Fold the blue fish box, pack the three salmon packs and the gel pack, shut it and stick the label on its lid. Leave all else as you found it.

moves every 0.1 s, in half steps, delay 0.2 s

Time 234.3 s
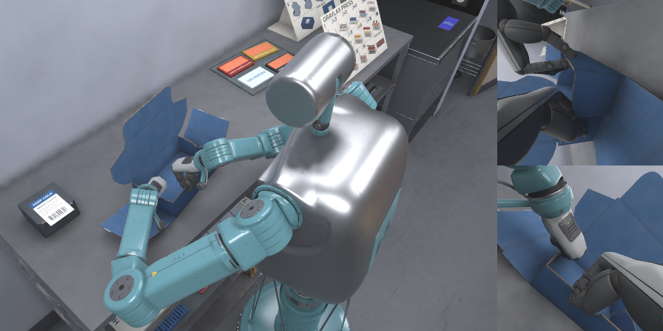C547 R455743455494600503412493546000t515531623i520543623m503544623e524729490 L426751450448580531456506411000t510461624i521450625m505448624e445702345

L503528494514500531500
L503526494512500528500
L503524494510500524500
L501524495509500523500
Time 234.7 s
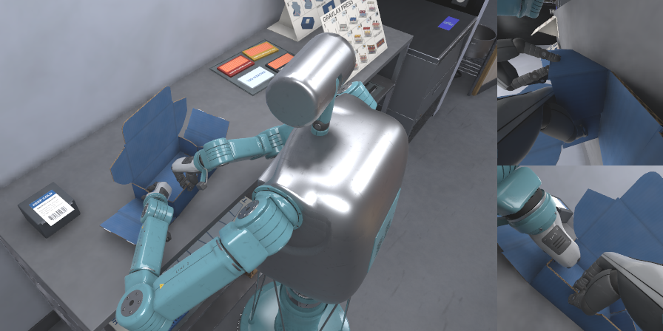C547 R455743455494600503412493546000t515531623i520543623m503544623e524729490 L426752450431561539454505412000t510461624i521450625m504449624e451710341

L500526493508500521500
L500528493506500518500
R497502499 L499498498499500498500
L498500501
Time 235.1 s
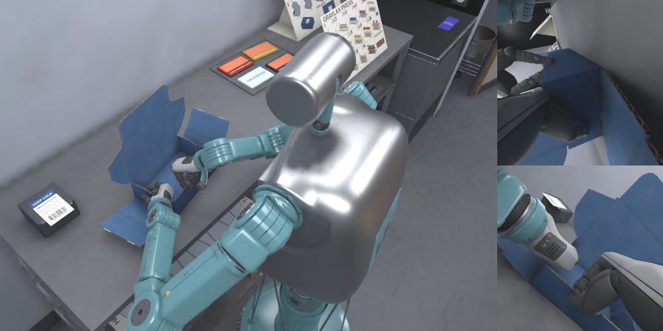C547 R455743455494600503412493546000t515531623i520543623m503544623e524729490 L426751450425552542453505412000t511462625i521450625m504449624e455715339

hold
hold
hold
hold
